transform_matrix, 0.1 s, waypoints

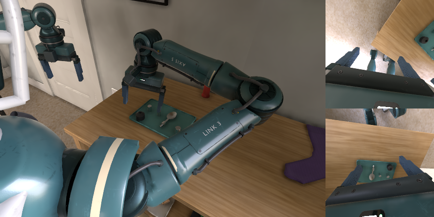R 381 -182 199, -2 12 -99, 8 99 11, 106. L 463 128 226, 0 0 -100, 0 -100 0, 110. Base. Camera -105 -308 593, 77 9 -64, 13 -99 2
right matrix: -0.996 0.083 -0.025 0.381 0.080 0.990 0.115 -0.182 0.034 0.113 -0.993 0.199; gripper: 0.106
left matrix: 1.000 0.000 0.000 0.463 0.000 -1.000 -0.001 0.128 0.000 0.001 -1.000 0.226; gripper: 0.110
base: 0.000 0.000 0.000

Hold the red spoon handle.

right matrix: -0.959 0.281 -0.041 0.400 0.245 0.891 0.382 -0.173 0.144 0.356 -0.923 0.196; gripper: 0.101
left matrix: 1.000 0.000 0.000 0.463 0.000 -1.000 0.000 0.128 0.000 0.000 -1.000 0.226
base: 0.001 0.000 -0.001
